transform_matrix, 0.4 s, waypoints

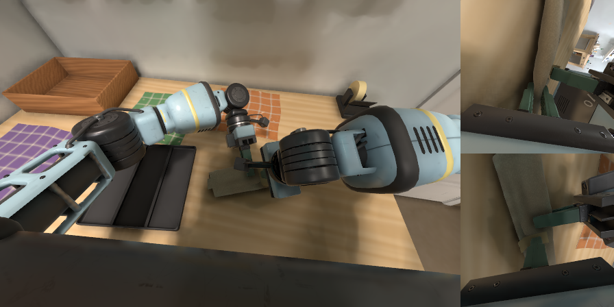R 421 -71 40, 37 11 -92, 88 27 38, 0. L 436 -27 22, -79 -28 -55, -52 -18 83, 15. Base. Head 5 55. Camera 208 6 431, 57 5 -82, 9 -100 0
right matrix: -0.289 0.884 0.367 0.421 0.957 0.268 0.107 -0.071 -0.004 0.382 -0.924 0.040; gripper: 0.000
left matrix: 0.334 -0.519 -0.787 0.436 -0.943 -0.185 -0.278 -0.027 -0.001 0.834 -0.551 0.022; gripper: 0.015
base: 0.000 0.000 0.000
head: 0.087 0.961

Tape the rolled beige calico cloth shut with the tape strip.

right matrix: -0.289 0.914 0.285 0.415 0.957 0.279 0.076 -0.072 -0.010 0.295 -0.956 0.040
left gripper: 0.011
